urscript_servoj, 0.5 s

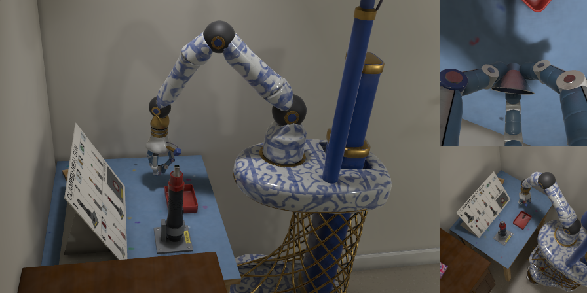R joints 5 40 -10 112 13 28 -36, 481 -96 58, 1 -1 -100, 98 21 1, 16, tips 0 -16 146, 13 8 146, -14 8 146. Torso joints 523. Base. Camera 528 1419 1026, -15 -86 -49, -99 13 7
servoj([0.0815, 0.7028, -0.1706, 1.9580, 0.2273, 0.4850, -0.6197])
rq_move(227)
set_thumb([0.000, -0.016, 0.146])
set_index([0.013, 0.008, 0.146])
set_middle([-0.014, 0.008, 0.146])
set_torso([0.523])
set_base([0.000, 0.000, 0.0000])

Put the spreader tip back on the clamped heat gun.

servoj([-0.0412, 0.4181, -0.1714, 1.9868, 0.0955, 0.7391, -0.6281])
rq_move(254)
set_thumb([0.000, 0.001, 0.137])
set_index([-0.007, -0.005, 0.133])
set_middle([0.007, -0.004, 0.133])
